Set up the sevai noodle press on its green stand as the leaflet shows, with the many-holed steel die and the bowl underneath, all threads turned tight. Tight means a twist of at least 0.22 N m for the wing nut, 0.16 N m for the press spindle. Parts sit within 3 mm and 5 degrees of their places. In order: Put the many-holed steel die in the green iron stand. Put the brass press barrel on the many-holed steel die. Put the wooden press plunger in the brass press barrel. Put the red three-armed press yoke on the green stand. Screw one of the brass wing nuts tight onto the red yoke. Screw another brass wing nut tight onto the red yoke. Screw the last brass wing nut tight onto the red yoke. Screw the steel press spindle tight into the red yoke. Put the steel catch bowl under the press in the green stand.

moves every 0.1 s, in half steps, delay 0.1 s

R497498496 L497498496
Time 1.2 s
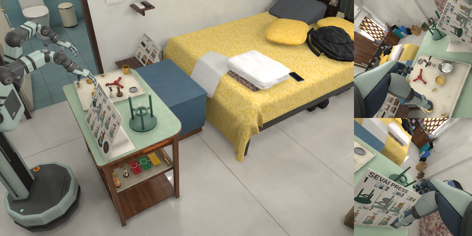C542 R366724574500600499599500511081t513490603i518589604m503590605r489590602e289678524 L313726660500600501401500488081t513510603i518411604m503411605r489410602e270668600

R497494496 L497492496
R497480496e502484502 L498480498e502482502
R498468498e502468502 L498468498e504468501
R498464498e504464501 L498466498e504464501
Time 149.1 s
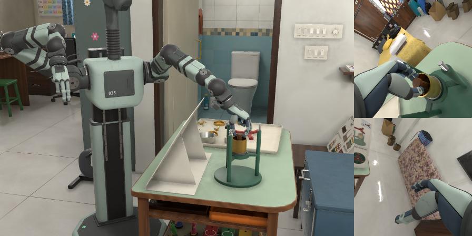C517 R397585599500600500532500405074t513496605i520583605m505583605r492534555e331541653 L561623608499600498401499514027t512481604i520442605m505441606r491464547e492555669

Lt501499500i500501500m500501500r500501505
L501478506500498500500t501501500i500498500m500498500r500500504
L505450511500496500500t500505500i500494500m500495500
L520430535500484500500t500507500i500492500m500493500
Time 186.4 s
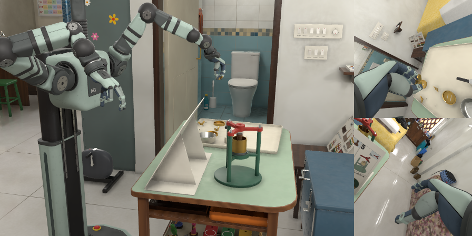C517 R445582553501600500582500443074t513496605i520583605m505583605r492534555e364538555 L549590725499600500428500431008t513473605i521452606m505453605r492464546e466513703

B494449502
B495456502
B495465501
B496475501
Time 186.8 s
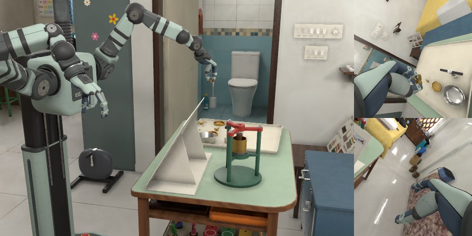C517 R435582535501600500583500444074t513496605i520583605m505583605r492534555e353537536 L538590708500600500428500430008t513473605i521452606m505453605r492464546e454513685

B498485501
B500493501
B502493500
B504485500
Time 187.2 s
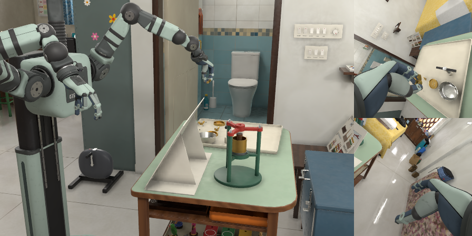C517 R432582531501600500583499444074t513496605i520583605m505583605r492534555e350537530 L535590704500600500428500430008t513473605i521452606m505453605r492464546e450513679

B507474501
B510465502
B512456502
B514449502
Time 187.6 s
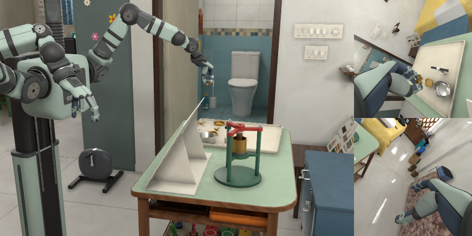C517 R431582520500600500583500444074t513496605i520583605m505583605r492534555e348538520 L533590693499600500429500430008t513473605i521452606m505453605r492464546e449513669

B516443502
B517439502
B518436502
B518435503
